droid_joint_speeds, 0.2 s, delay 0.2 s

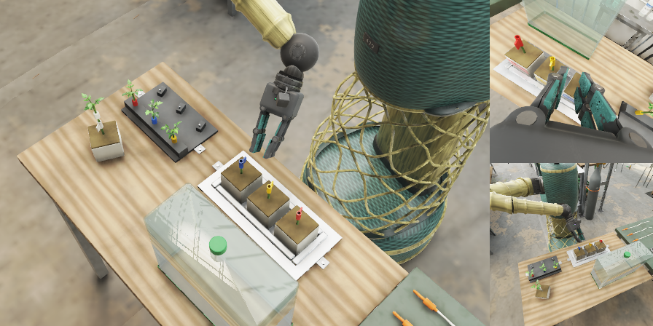R joints 112 26 67 137 42 63 98, 574 112 162, 62 40 -68, 53 -85 -2, 23. Torso joints 587. Camera 973 752 1248, -26 -48 -84, -87 49 -1

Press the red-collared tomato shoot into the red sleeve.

[0.06, 0.44, -0.21, 0.08, -0.04, -0.09, -0.15, 0.79, 0.001]
